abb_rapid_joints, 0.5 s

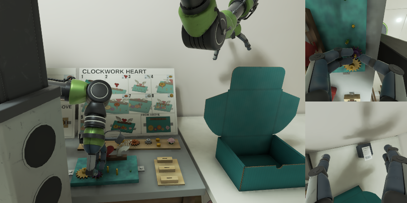R joints 22 37 78 32 -105 51, 730 -423 348, 56 -20 -81, 21 -91 37, 126, tips 0 -75 146, 12 74 147, -12 74 147. L joints -61 -12 93 38 -91 73, 153 -52 29, 0 0 -100, -97 -24 0, 13, tips 0 16 128, 12 -14 130, -12 -14 130. Torso joints 779. Base. Camera -356 -356 463, 91 24 -33, 27 -96 3
T_ROB_R: MoveAbsJ [22.4,36.8,78.4,31.9,-105.4,50.5], vmax, fine, tool0;
T_ROB_R: g_MoveTo 126.1;
T_ROB_R: Set_thumb [0.0,-74.9,145.6];
T_ROB_R: Set_index [11.5,73.6,146.7];
T_ROB_R: Set_middle [-11.5,73.6,146.7];
T_ROB_L: MoveAbsJ [-61.5,-12.1,92.6,38.3,-91.5,72.7], vmax, fine, tool0;
T_ROB_L: g_MoveTo 13.0;
T_ROB_L: Set_thumb [0.0,15.9,128.3];
T_ROB_L: Set_index [11.5,-14.4,130.3];
T_ROB_L: Set_middle [-11.5,-14.1,130.2];
Set_torso [779.4];
Set_base [0.0,0.0,0.0];

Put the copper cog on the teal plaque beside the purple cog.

T_ROB_R: MoveAbsJ [22.4,36.9,78.3,31.9,-105.3,50.5], vmax, fine, tool0;
T_ROB_L: MoveAbsJ [-52.5,-7.7,101.9,39.4,-101.1,80.5], vmax, fine, tool0;
T_ROB_L: g_MoveTo 14.0;
T_ROB_L: Set_thumb [0.0,16.5,129.3];
T_ROB_L: Set_index [11.5,-14.5,130.2];
T_ROB_L: Set_middle [-11.5,-15.3,130.2];
Set_base [0.1,0.0,0.0];
